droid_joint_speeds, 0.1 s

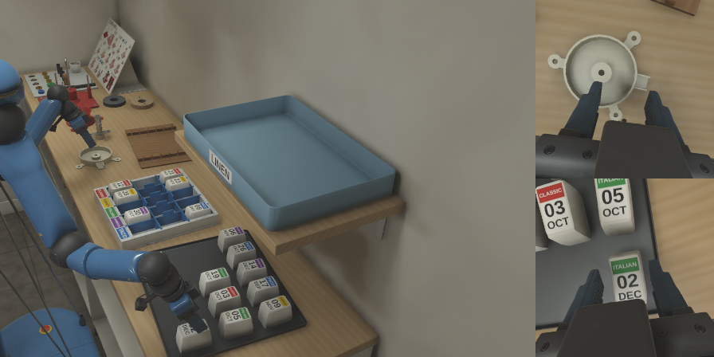R joints 63 24 90 22 -99 -50, 400 -658 98, 43 -5 -90, -11 -99 0, 58. L joints 30 -7 135 12 -108 -25, 398 350 112, 39 0 -92, 0 -100 0, 55. Torso joints 712. Base. Camera 21 -1544 1141, 45 71 -54, 86 -51 6

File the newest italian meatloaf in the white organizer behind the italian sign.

[0.00, -0.06, -0.15, -0.01, 0.20, -0.08, 0.41, 0.00, 0.00, 0.00, 0.00, 0.00, 0.00, 0.42, 0.000, 0.000, 0.000, 0.00]
